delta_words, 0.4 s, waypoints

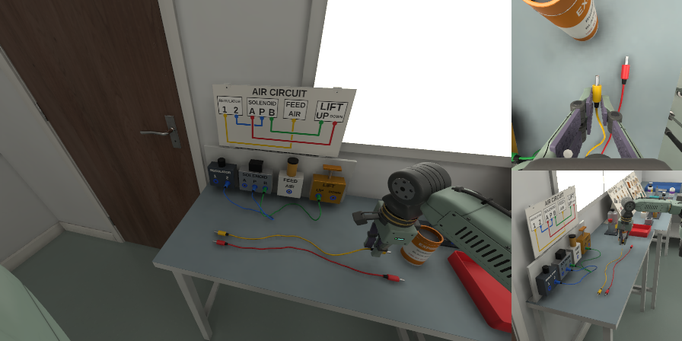R 328 455 302, 10 99 11, -18 13 -98, 12. Base. Camera 516, 0 55 83, 100 0 0

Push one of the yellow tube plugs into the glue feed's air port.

R left 72 up 24 away 46 tipaway 16 ccw 26 tipright 8 close 12 B500500500
